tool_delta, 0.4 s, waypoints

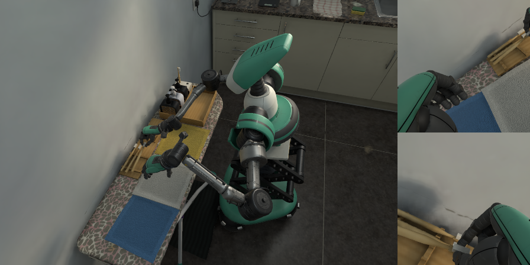R -343 1080 843, -41 88 -23, -90 -34 28, 0, tips 15 38 124, 16 57 125, 7 45 62, -10 43 56, -22 42 51. L -198 887 544, -1 100 1, 95 1 -30, 59, tips 15 -10 124, 21 -84 125, 4 -84 125, -12 -84 122, -28 -86 109. Base. Camera 1903, -4 76 65, 100 5 0

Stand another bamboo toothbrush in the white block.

R480490360507452490500t503511496i502490496m500500500r500500500l500500500 L500500500500500500499t500499500i500501500m500500500r500500500l500500500 B500500500
